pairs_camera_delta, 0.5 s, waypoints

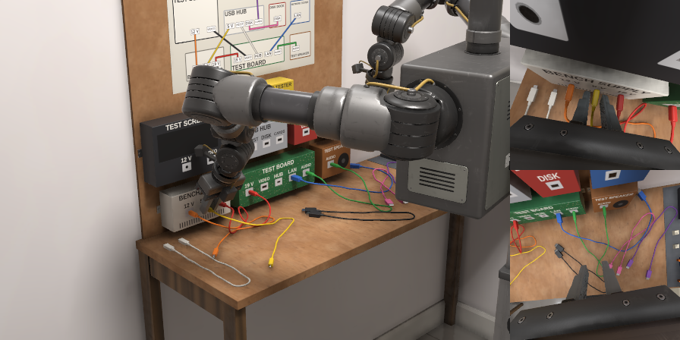R 293 -112 1918, -16 85 51, 69 -27 67, 26. L -115 92 1819, -34 64 69, 76 -24 60, 20. Base. Camera 780, -2 -94 -35

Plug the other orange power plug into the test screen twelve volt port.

R: position x=+0 y=+0 z=+0 | L: position x=+16 y=-20 z=-35 rotation rx=-0.8 ry=-14.2 rz=-5.2 | base forward=+0 left=+0 turn_left=+0.0
